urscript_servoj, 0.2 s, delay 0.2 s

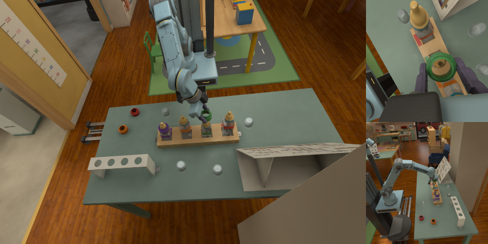R joints 12 30 20 92 8 59 -100, 614 103 183, 14 48 -87, 96 -27 1, 49. Torso joints 497. Base. Camera 1086 75 806, -56 -10 -82, 2 99 -13
servoj([0.2126, 0.5279, 0.3434, 1.6077, 0.1311, 1.0366, -1.7474])
rq_move(83)
set_torso([0.497])
set_base([0.000, 0.000, 0.0000])

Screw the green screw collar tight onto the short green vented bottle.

servoj([0.2167, 0.5851, 0.3456, 1.6574, 0.1906, 0.9282, -1.7766])
rq_move(103)
set_base([0.000, 0.000, -0.0001])
